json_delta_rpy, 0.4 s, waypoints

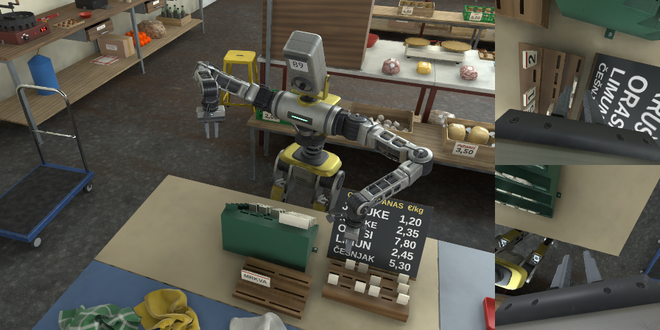R 371 -269 374, 1 0 -100, 69 -73 1, 24. L 401 389 134, 0 0 -100, -97 -25 0, 24. Base. Camera 1429 650 1235, -66 -46 -59, -57 82 0

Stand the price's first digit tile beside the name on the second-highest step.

{"right": {"position": {"x": 0.2, "y": -0.4, "z": 0.0}}, "left": {"position": {"x": -0.7, "y": 20.0, "z": -44.3}}}
